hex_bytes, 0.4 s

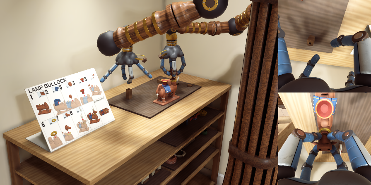R 219 617 1866, 11 99 11, -7 -10 99, 34, tips 0 -26 177, 25 0 177, 1 28 178, -29 0 178. L -56 643 1774, 0 100 0, 32 0 -95, 53, tips 0 36 166, 144 0 159, 0 -36 166, -146 0 158. Base. Camera 1654, 1 37 93, 100 -2 0

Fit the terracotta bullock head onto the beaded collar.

8327E17FB677672812E6D8008008008008008007F47F57F18008008007EF804804800800800BA08008008008008008008008008008008008008007FF7FD
